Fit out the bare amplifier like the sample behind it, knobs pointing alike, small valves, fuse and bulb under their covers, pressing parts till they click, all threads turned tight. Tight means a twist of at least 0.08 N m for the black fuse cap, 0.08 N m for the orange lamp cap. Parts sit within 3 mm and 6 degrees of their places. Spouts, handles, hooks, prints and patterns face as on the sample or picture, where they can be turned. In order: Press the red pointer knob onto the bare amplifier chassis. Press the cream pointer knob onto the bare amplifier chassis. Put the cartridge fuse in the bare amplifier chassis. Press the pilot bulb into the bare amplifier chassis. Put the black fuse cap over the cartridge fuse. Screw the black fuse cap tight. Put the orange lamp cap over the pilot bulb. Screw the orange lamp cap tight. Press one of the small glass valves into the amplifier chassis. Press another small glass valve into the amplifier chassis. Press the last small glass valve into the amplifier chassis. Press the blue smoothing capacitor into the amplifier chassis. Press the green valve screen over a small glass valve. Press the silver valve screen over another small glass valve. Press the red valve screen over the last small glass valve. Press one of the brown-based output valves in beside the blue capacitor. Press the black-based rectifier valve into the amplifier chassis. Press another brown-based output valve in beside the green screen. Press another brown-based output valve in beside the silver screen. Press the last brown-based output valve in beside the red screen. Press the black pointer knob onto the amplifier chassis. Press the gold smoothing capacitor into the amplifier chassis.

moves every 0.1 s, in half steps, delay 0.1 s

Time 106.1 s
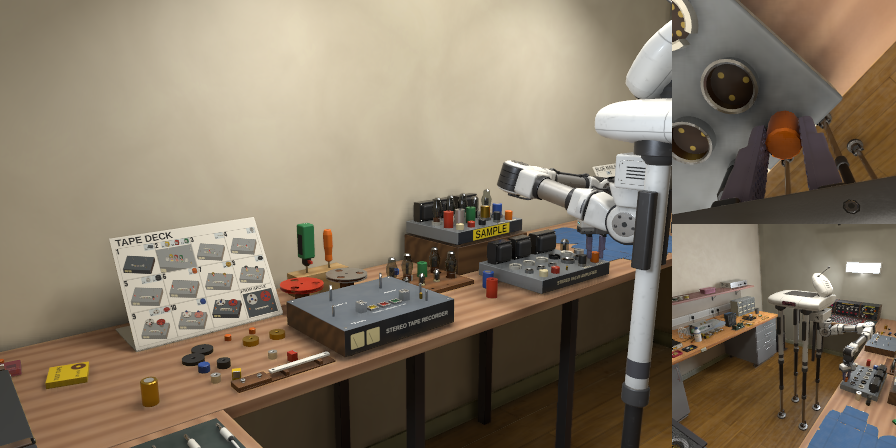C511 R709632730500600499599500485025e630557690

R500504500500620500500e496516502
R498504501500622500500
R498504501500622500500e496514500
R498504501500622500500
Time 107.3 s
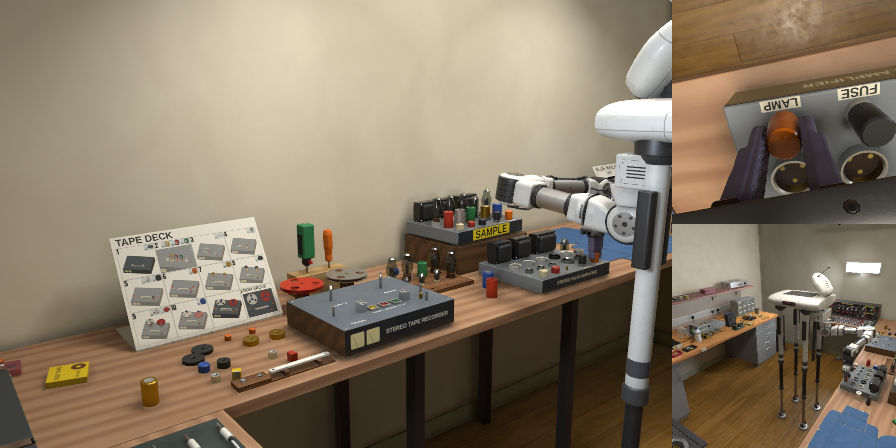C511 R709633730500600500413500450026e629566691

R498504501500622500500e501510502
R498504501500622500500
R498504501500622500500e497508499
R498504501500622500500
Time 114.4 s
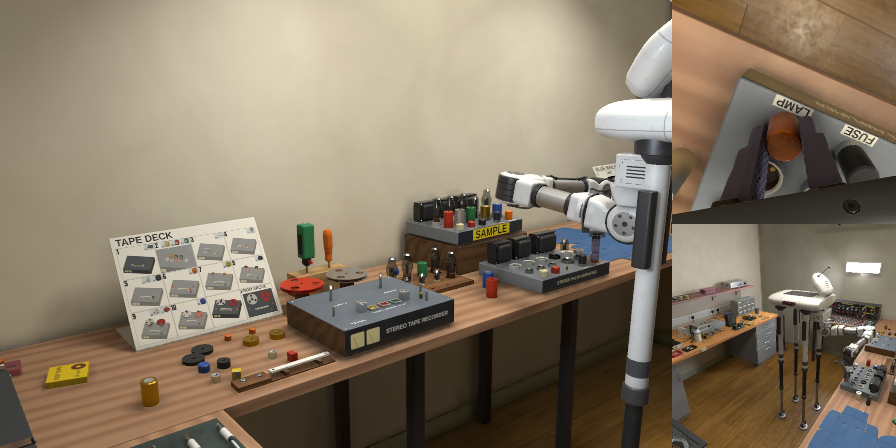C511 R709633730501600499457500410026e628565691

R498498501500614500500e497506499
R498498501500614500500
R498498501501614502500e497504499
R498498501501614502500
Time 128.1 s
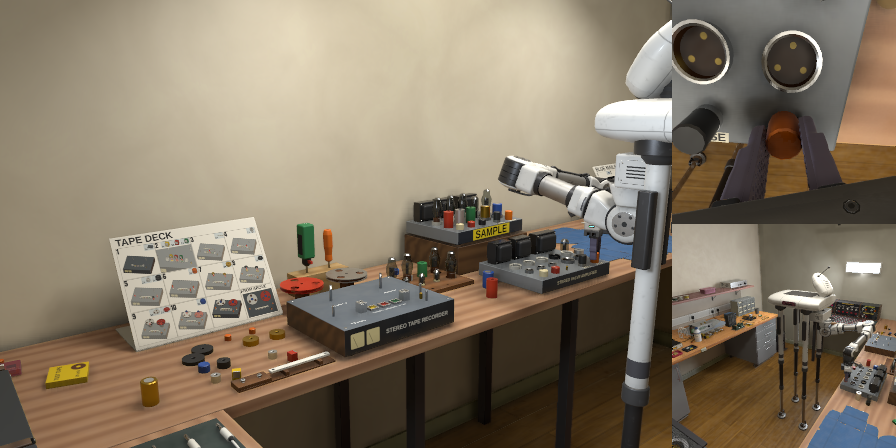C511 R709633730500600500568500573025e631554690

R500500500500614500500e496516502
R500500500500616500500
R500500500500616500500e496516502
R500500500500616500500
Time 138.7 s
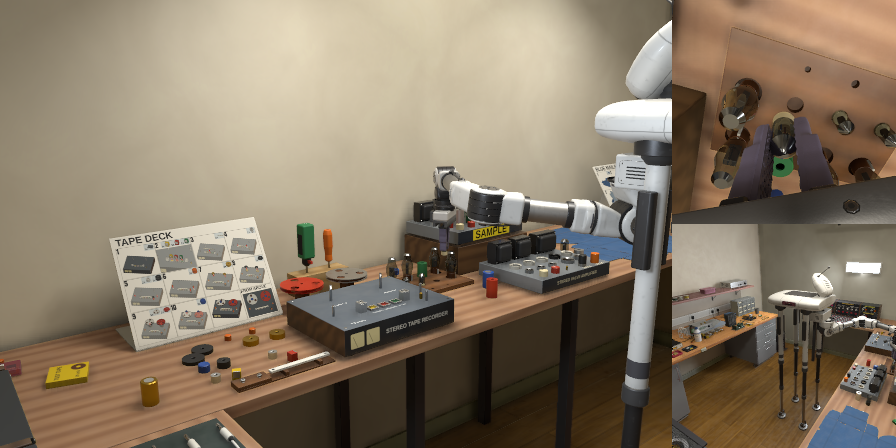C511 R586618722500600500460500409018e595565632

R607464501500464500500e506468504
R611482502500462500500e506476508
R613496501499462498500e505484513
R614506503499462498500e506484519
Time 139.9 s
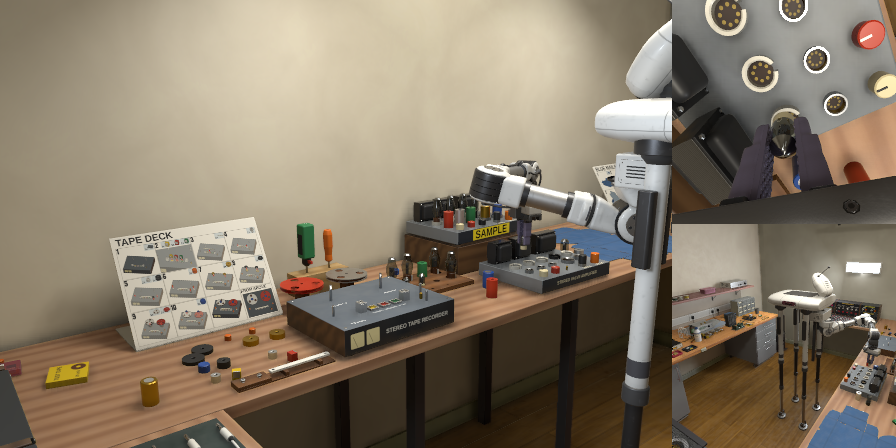C511 R651618722500600500535499406018e600555647

R590536502502468499500e524502557
R572530503502474499500e520504548
R550522501499480498500e517502536
R528512499499490498500e510502520
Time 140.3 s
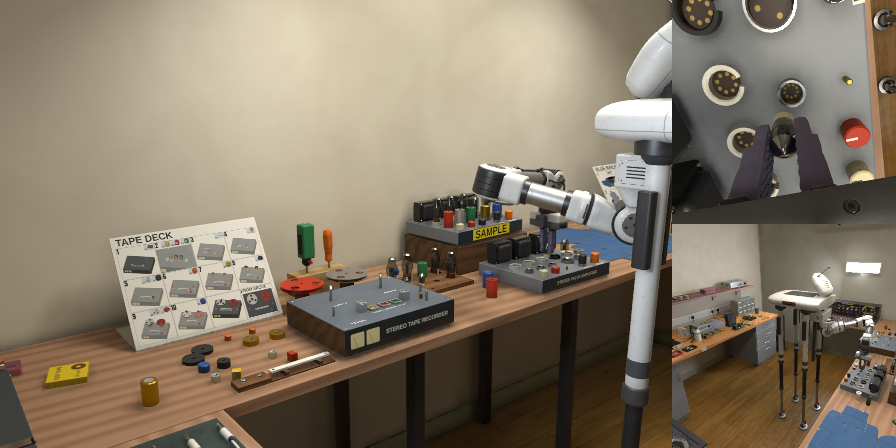C511 R669625722500600500554500416018e605555659

hold
hold
hold
hold
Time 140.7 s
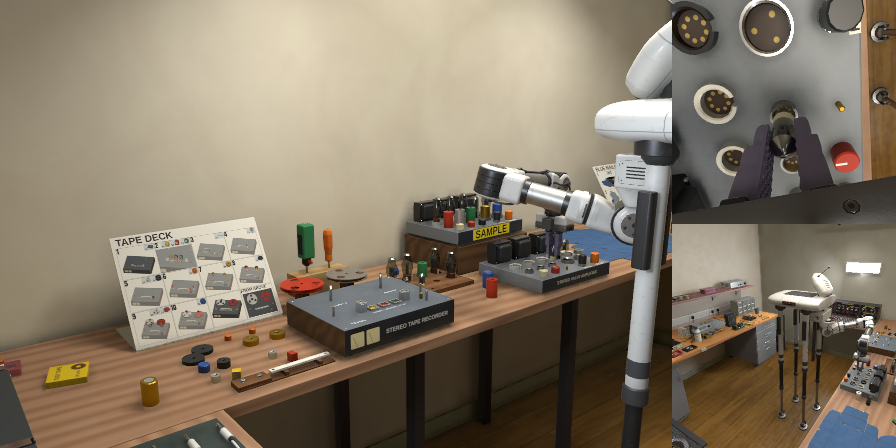C511 R672626722501600500558499419018e606556661

R500508500
R500516500
R500522500
R498520501
R500518500
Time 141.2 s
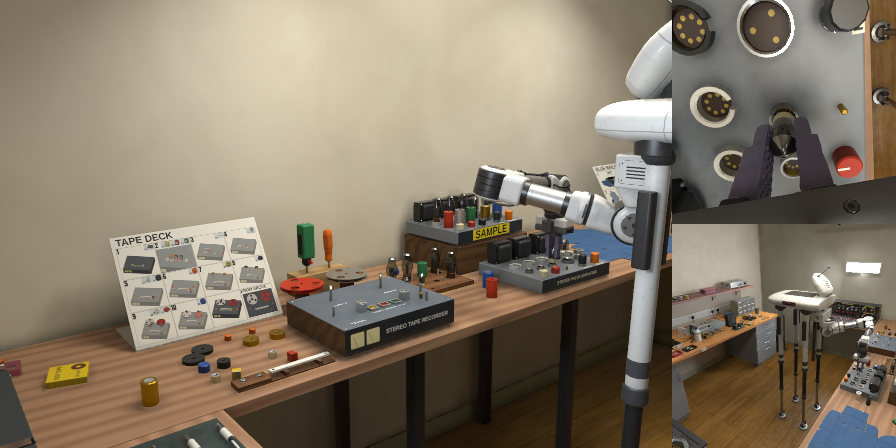C511 R672629722501600500558499419018e606557662

R500518500
R500520500
R500522500
R500518500
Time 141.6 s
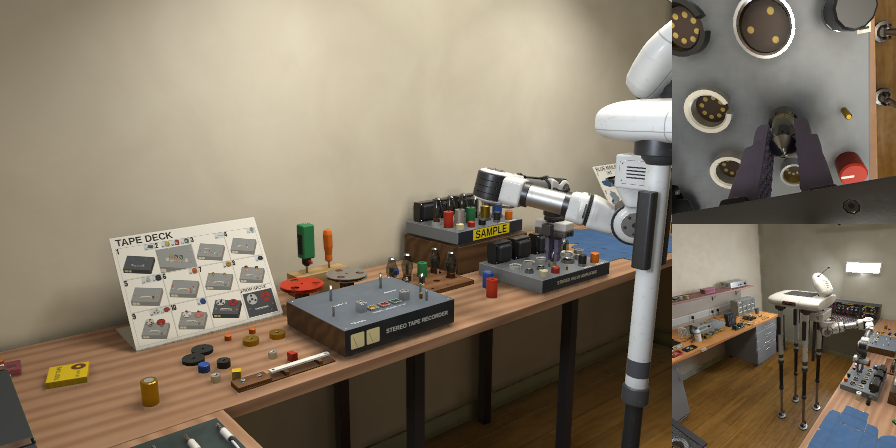C511 R672631722501600500558499419018e606559662

hold
hold
R500508500
R500500500500500500511
hold
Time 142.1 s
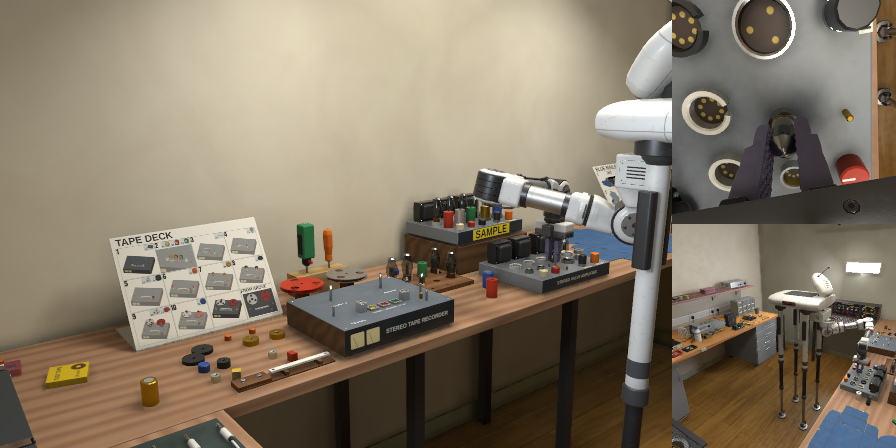C511 R672632722500600500558500419018e606559662

hold
hold
hold
hold
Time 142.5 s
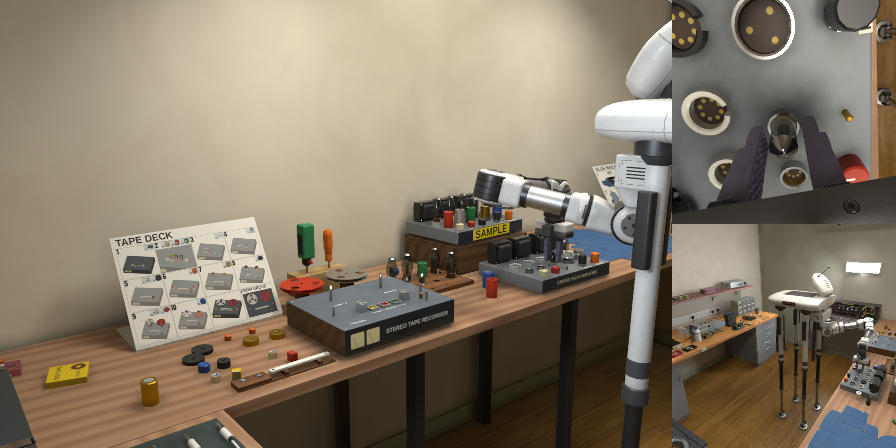C511 R672632722500600500558500419029e606559662

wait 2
R500480500
R498458501500498500500e504474494
R489434500500492500500e502460484
R473424498498482501504e497458471
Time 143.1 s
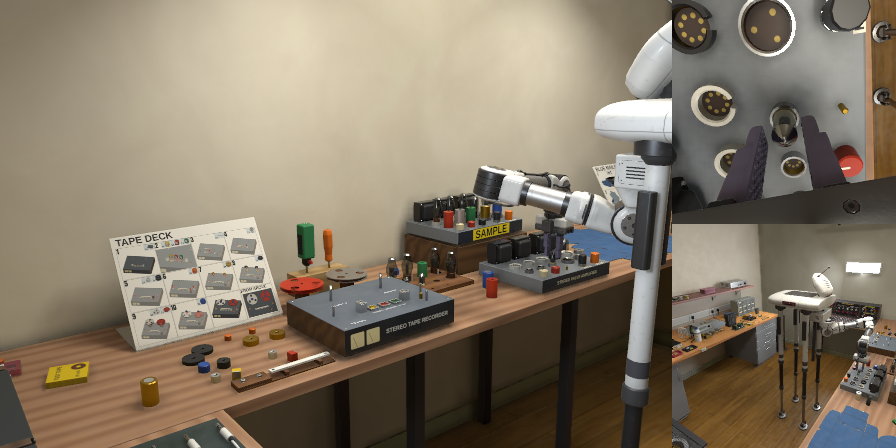C511 R672627722500600500559500419029e606557662

R439434495500472500500e486468450
R409456490500466500500e475482428
R389478488500462500500e472492421
R385492489500462500500e476500426
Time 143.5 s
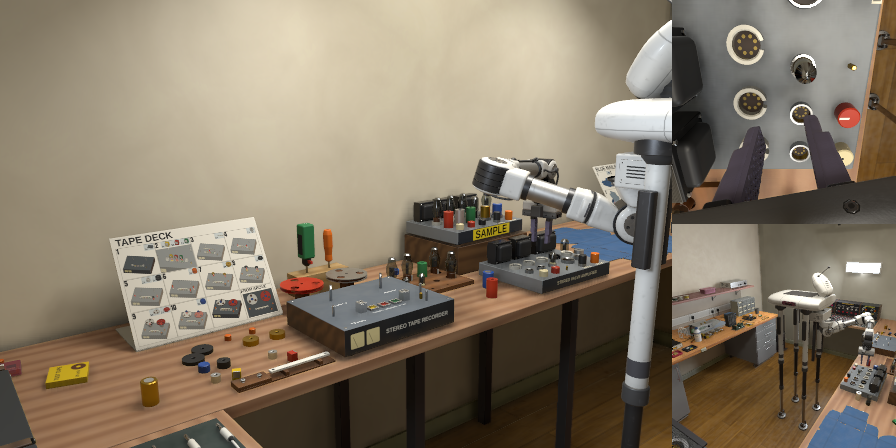C511 R659615721500600500573500432033e604550652

R385500489500462500500e480502430
R385506489500462500500e483508438
R384512487500462500500e487506443
R384516487498462501500e489506448
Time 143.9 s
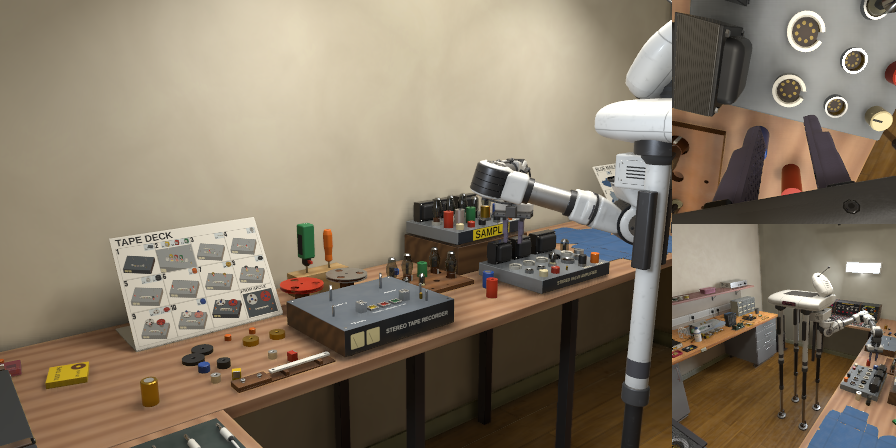C511 R636615719501600500589499454033e599551638

R385518489498462501500e491510456
R387518488500462500500e492514464
R387522488501462502500e493514468
R387522488501462502500e495514476
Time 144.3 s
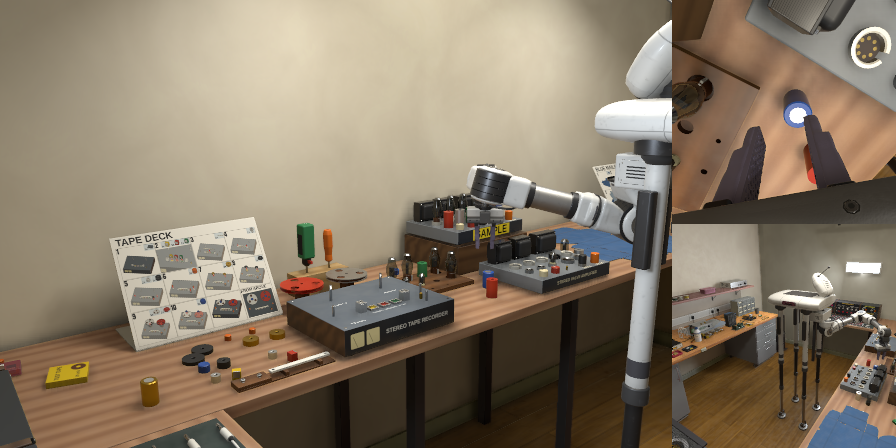C511 R613619717501600500598499478033e597553629

R388524490501462502500e495516483
R388526490500462500500e495516489
R387528488500460500500
R390528489500462500500
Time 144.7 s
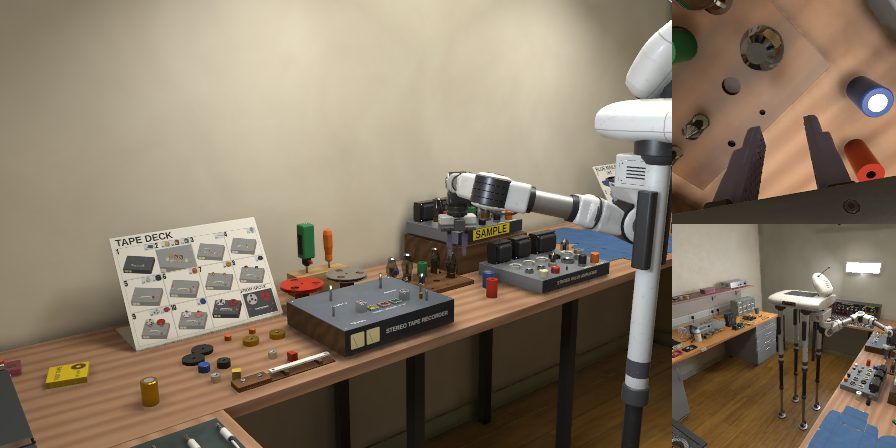C511 R590624715501600500600499505033e596556625

R396528489501464502500
R406528491501468502500e496520512
R425526492501474502500e498512512
R446520496501480502500
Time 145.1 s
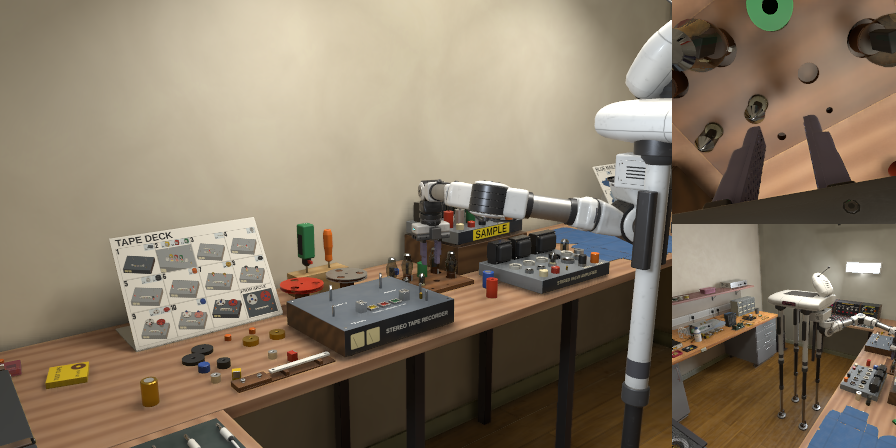C511 R570630713501600500596499529033e595562626

R473512498
hold
R500500500500500500500
hold
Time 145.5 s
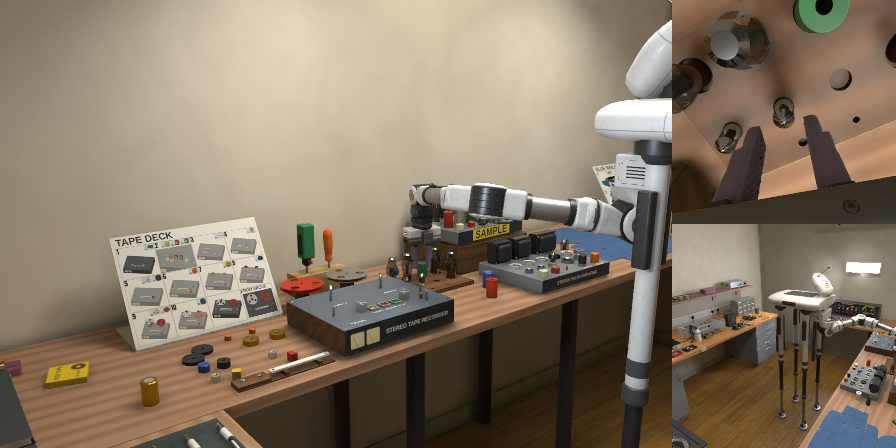C511 R565632712500600500594500535033e595563627

hold
R500516500
R500532500
R500548500
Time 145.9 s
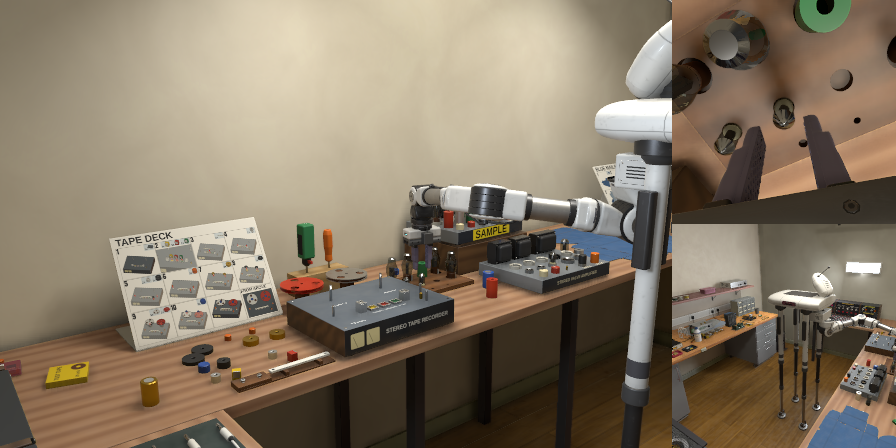C511 R565633712501600500594500535033e595564627

R500550500
R500542500
R500530500
R500516500
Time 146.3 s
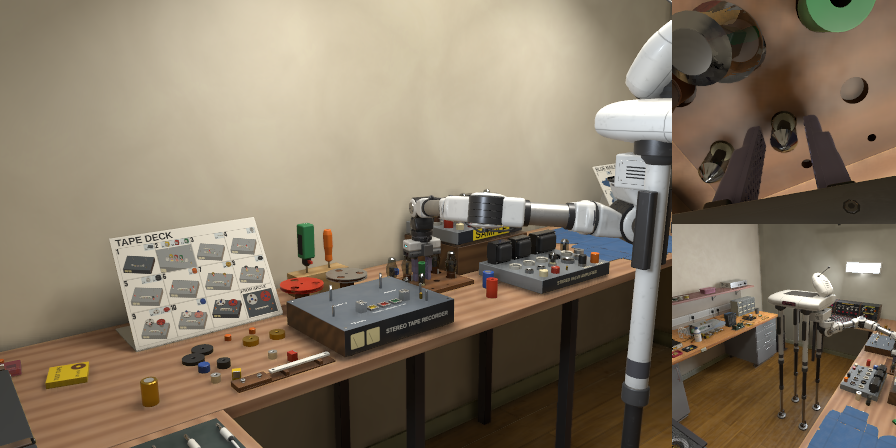C511 R565642712501600500594500535033e594569628

hold
hold
hold
R500500500500500500467
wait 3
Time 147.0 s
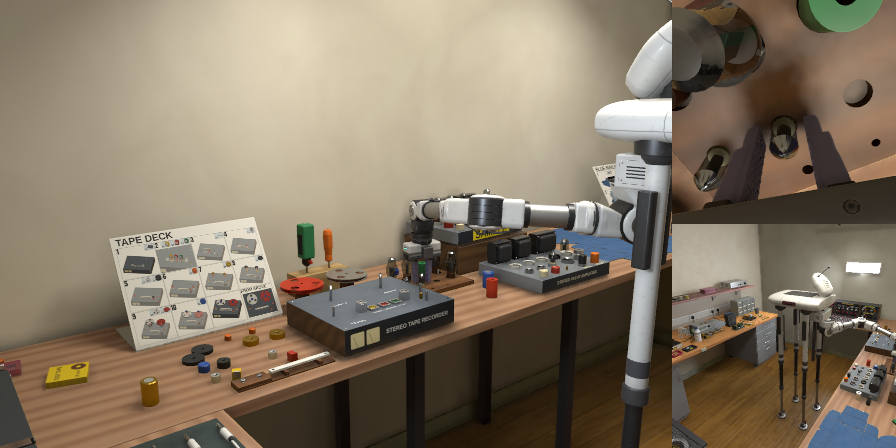C511 R565644712501600500594500535033e594570628

hold
hold
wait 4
R500480500e502482499
R506458500
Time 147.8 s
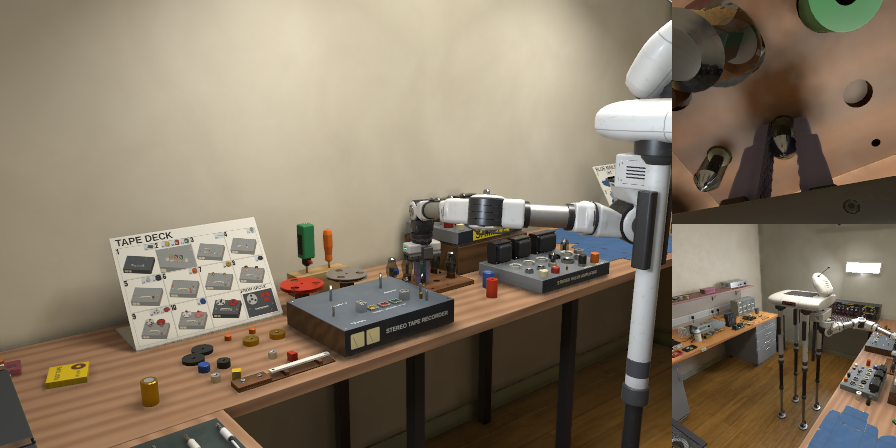C511 R565644712501600500594500535018e594570628

R535444501500498500500
R568448502500496500500
R597456505500494500500e505460481
R610464504499494498500e505462487
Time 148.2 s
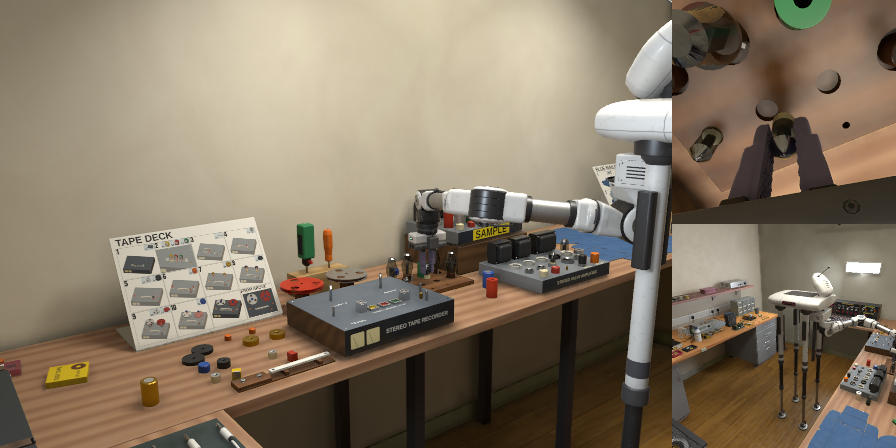C511 R572635712500600500593500536018e595564626

R616472504499494498500e506466489
R618478503499494498500e506472498
R621480504499494498500e506474504
R622480506499494498500e506474510
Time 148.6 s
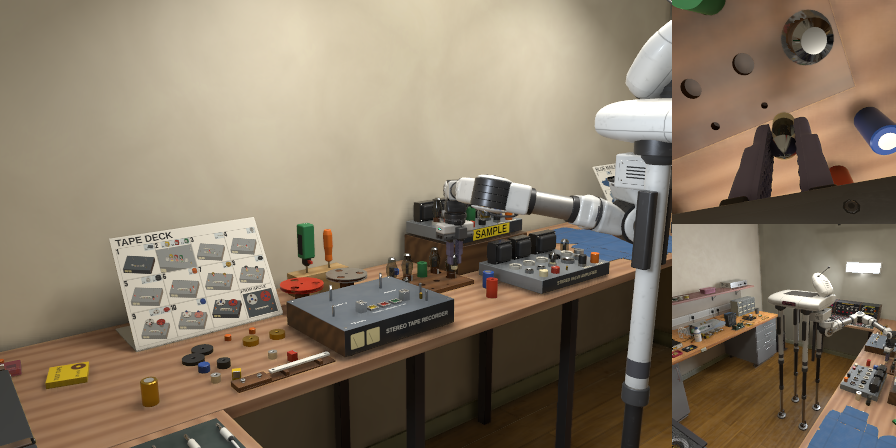C511 R594629713500600500592500540018e596557623

R621484504500494500500e508476518
R621488504500494500500e508478525
R621490504499494498500e508482536
R621492504499494498500e509484542
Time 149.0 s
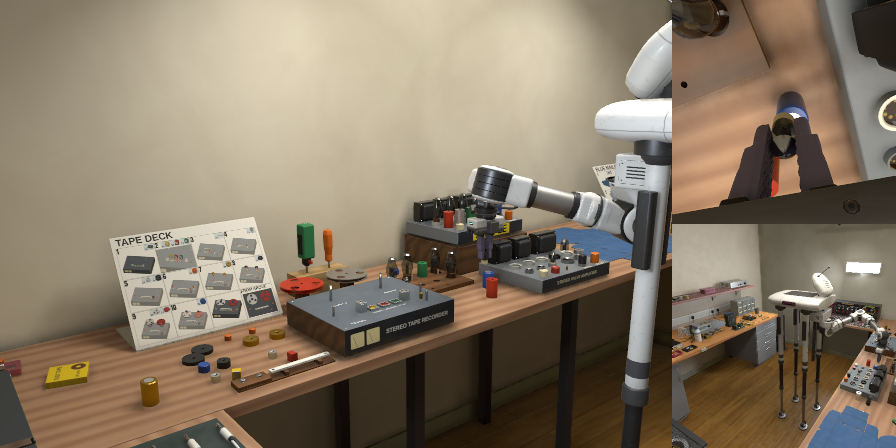C511 R618625714500600500590500544018e597552627

R622492506499494498500e511482547
R621496504502494499500e517482556
R614500505500494500500e509506559
R603506503500494500500e506526562
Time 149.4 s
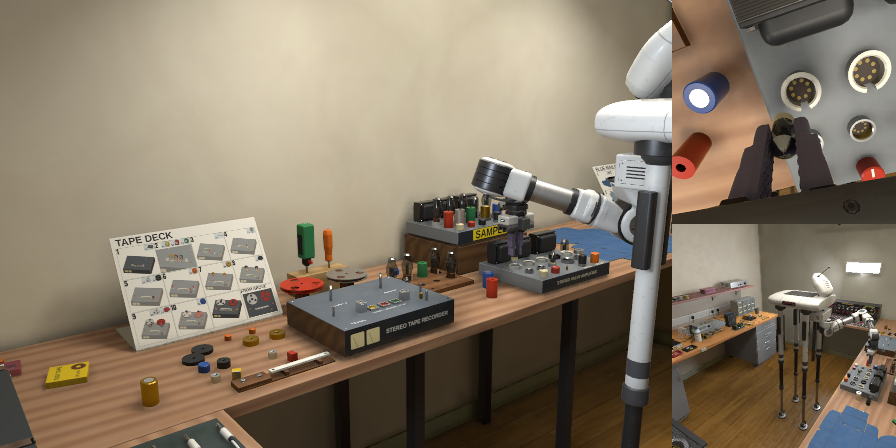C511 R642623714500600500588500548018e600548636

R581512503e505528554
R557516502
R529512501499498498500
hold
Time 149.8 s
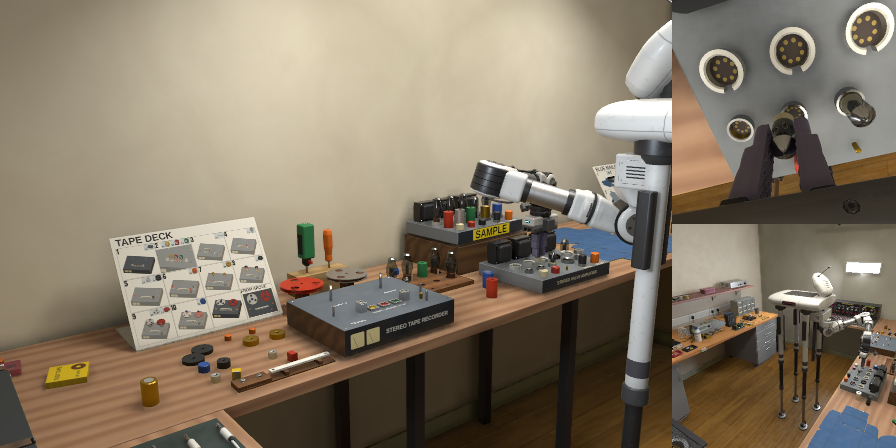C511 R659625715500600500586500550018e601552647

hold
R500500500
hold
R500506500
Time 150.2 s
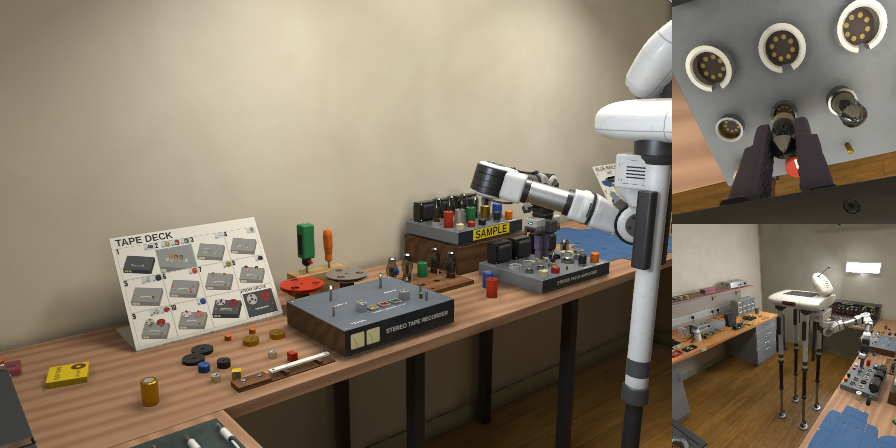C511 R660626715501600500586499551018e601552648

R500514500
R502520499
R502520499
R500518500
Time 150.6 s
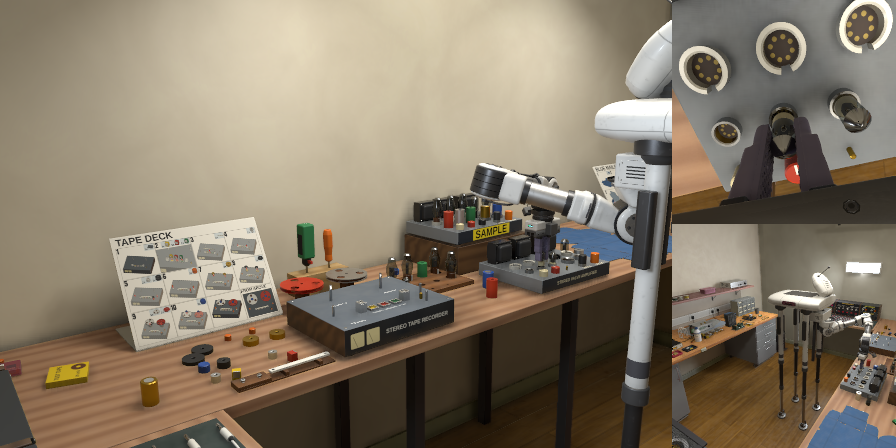C511 R661629715501600500586499551018e601554648

R498516501
R500520500
R500522500
R500522500
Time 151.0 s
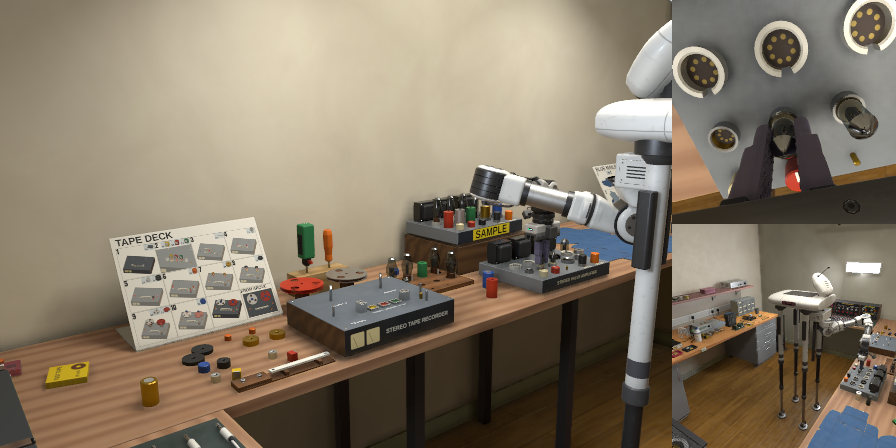C511 R661631715501600500586500551018e601555649

hold
hold
R500506500
R500500500500500500511
hold
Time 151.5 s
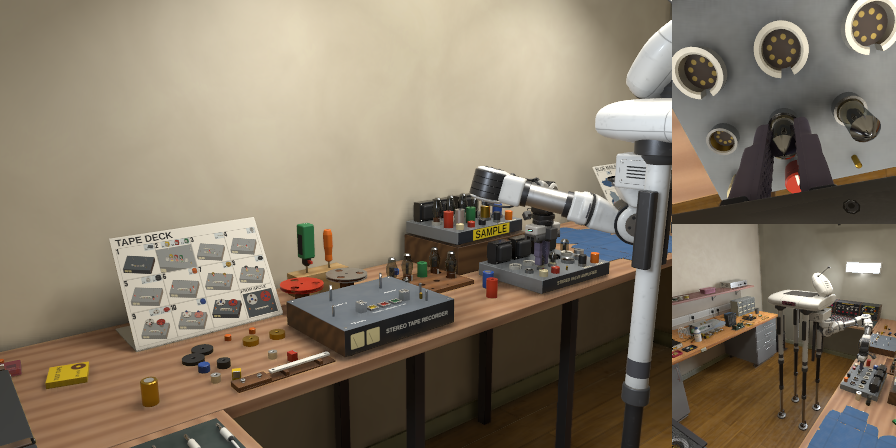C511 R661632715501600500586500551018e601556649

R500498500
hold
hold
hold
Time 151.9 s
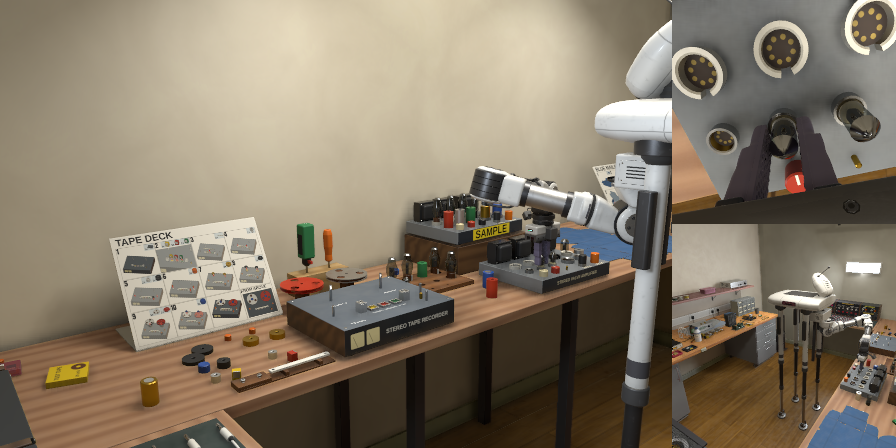C511 R661632715501600500586500551029e601556649

hold
hold
R500480500e503484497
R498458501e505472491
R491430499e505464481
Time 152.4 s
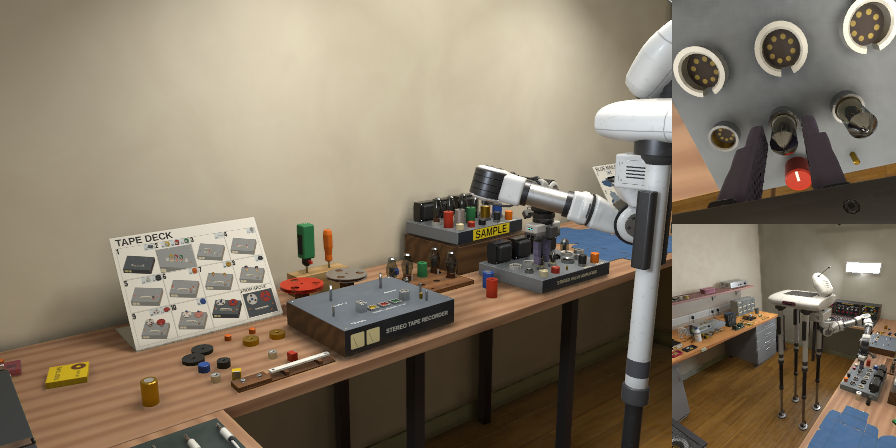C511 R660629715501600500586500551029e601555649

R477416497500500500504e502464469
R444420495e494474448
R414440490e488486434
R391466487e485502426
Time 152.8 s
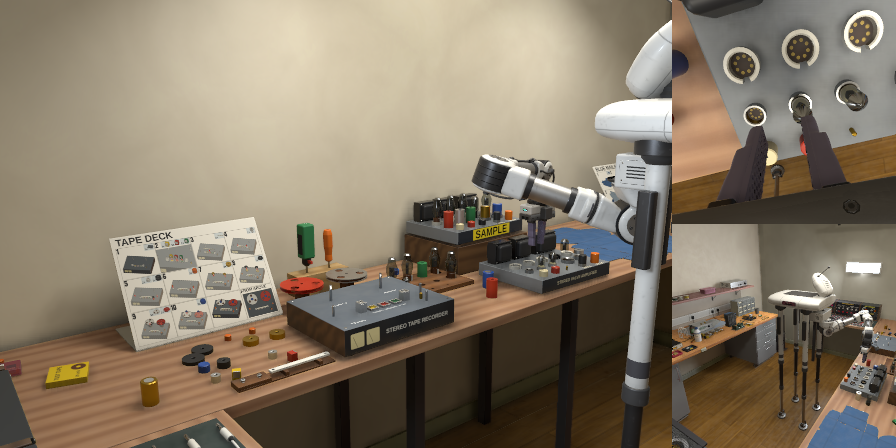C511 R653614714500600500586500551030e601548642

R384484485e484512431
R382500486e487518436
R380508487e490516444
R380514487
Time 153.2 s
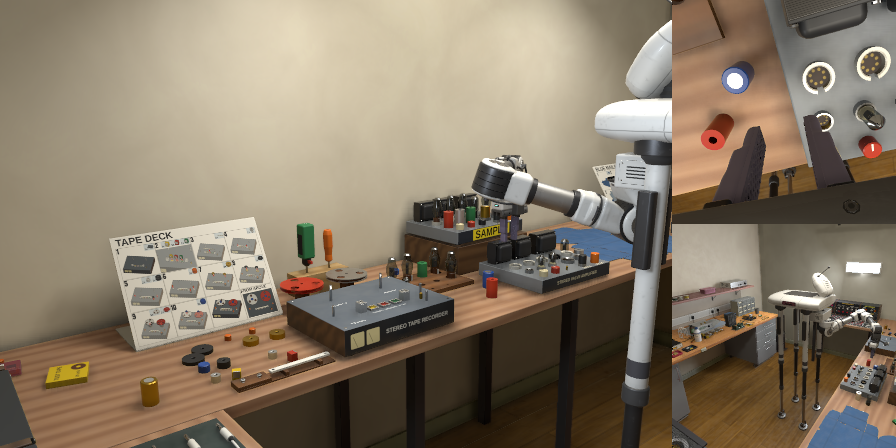C511 R630611712501600500586499551033e598550628

R382516486
R384522485e493524468
R382524486e495522472
R382526488e495522478
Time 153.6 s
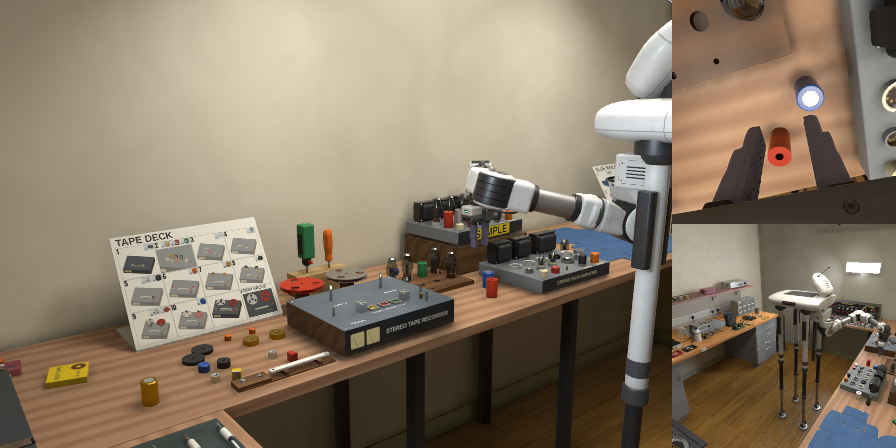C511 R607615709501600500586499551033e596554620

R384528487e495524487
R386530486e495524493
R386532486e494526502
R385532489e495528509
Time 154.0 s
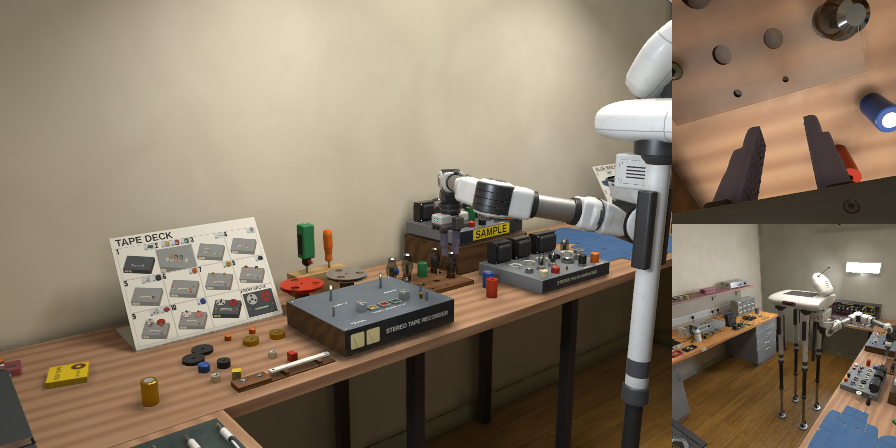C511 R583621706501600500586499551033e595559617

R387534488e494528518
R393536488e495528519
R403536490e497526523
R422530493e497520525
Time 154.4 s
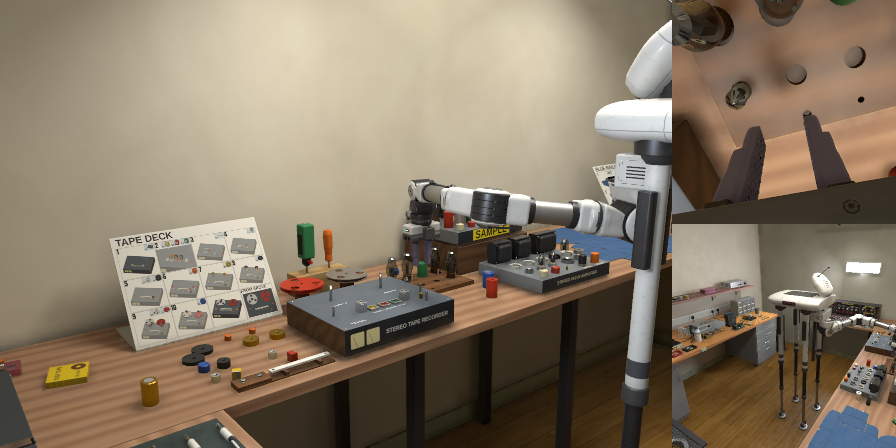C511 R562628704501600500586499551033e594565619

R444524495
R471512499
hold
hold
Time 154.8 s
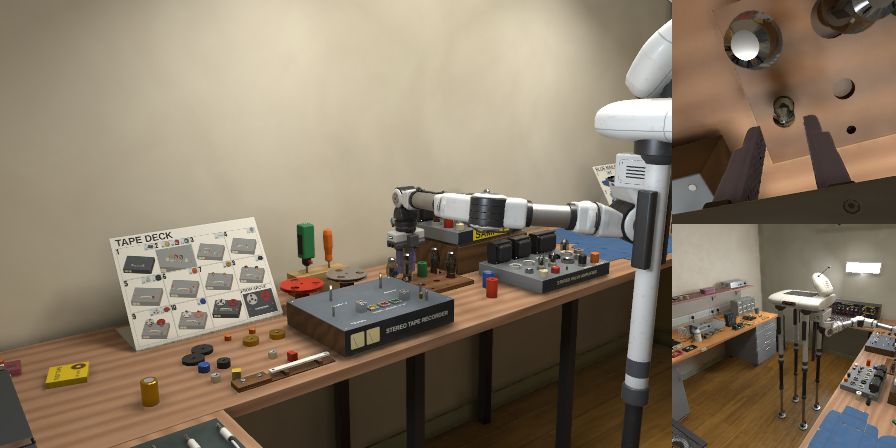C511 R552632703501600500586499551033e594569623

hold
R500500500
R500504500
R500516500
R503532501
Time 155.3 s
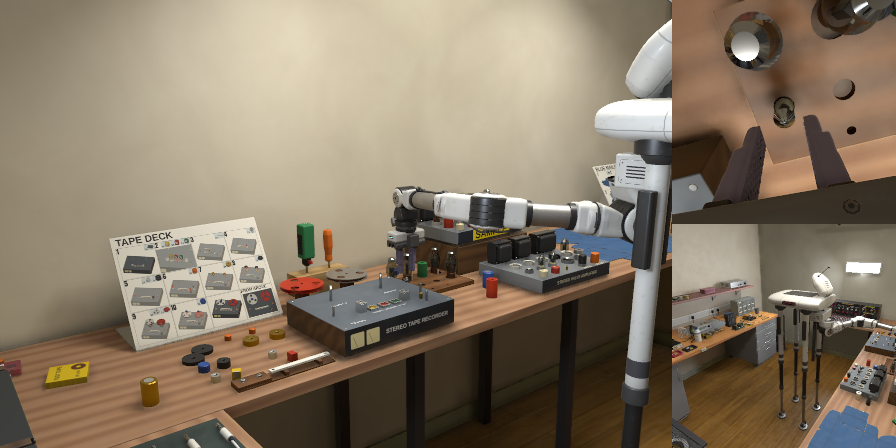C511 R552632703500600500586500551033e594569623

R501544502
R501548502
R500542500
R500532500
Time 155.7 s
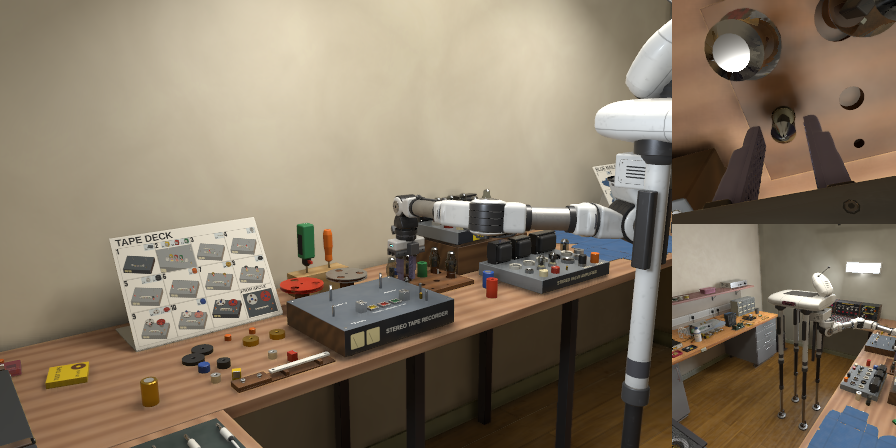C511 R552640703500600500586500551033e594573624

R500516500
hold
hold
R499500498
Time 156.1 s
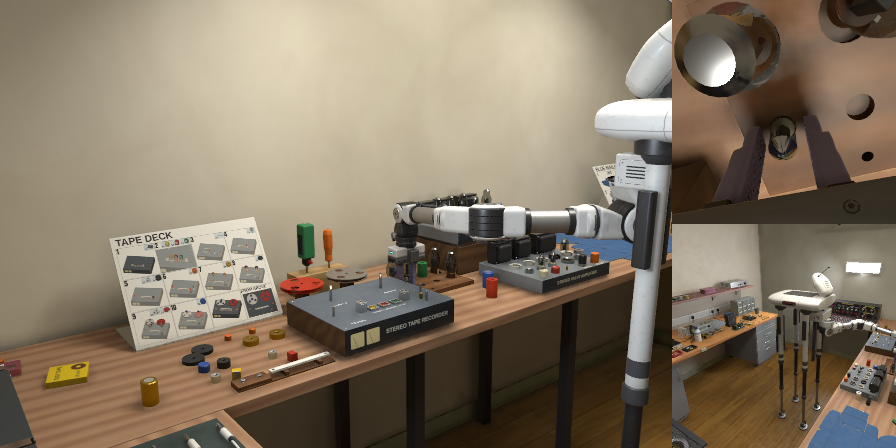C511 R552644703500600500586500551033e594575624

hold
hold
R500500500500500500467
hold
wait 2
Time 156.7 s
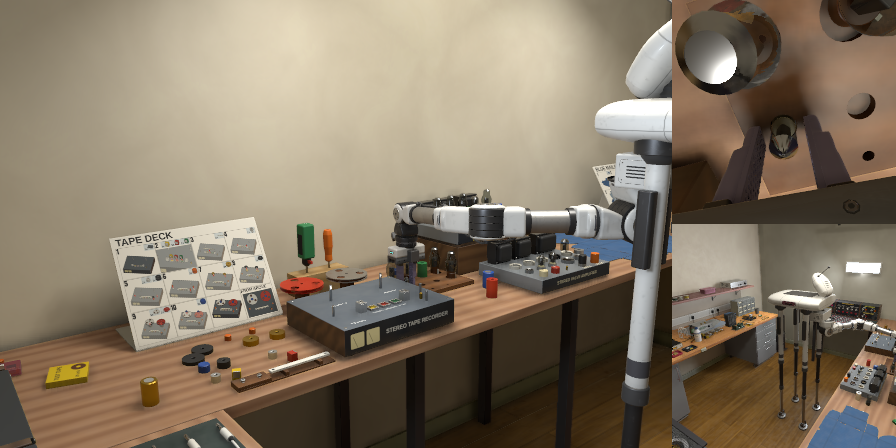C511 R552644703500600500586500551030e594575623

hold
hold
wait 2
R500482500e500486500
R503464501e501476497
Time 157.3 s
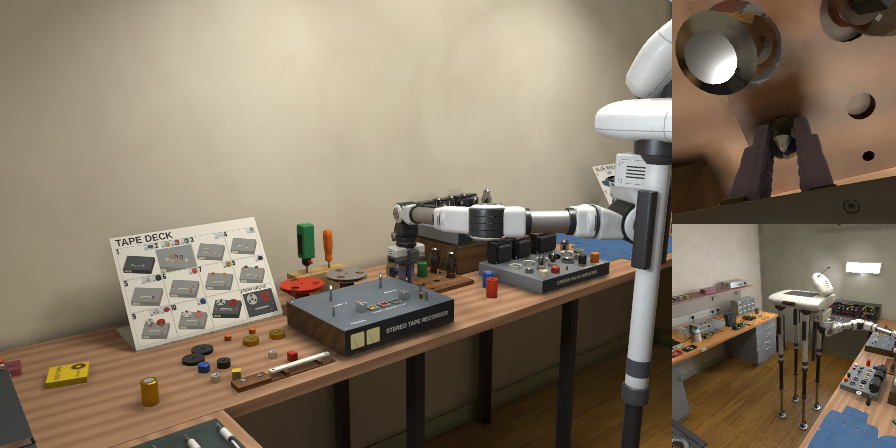C511 R552644703500600500586500551018e594575623

R524446501e502462488
R551446503
R580450504
R597460505
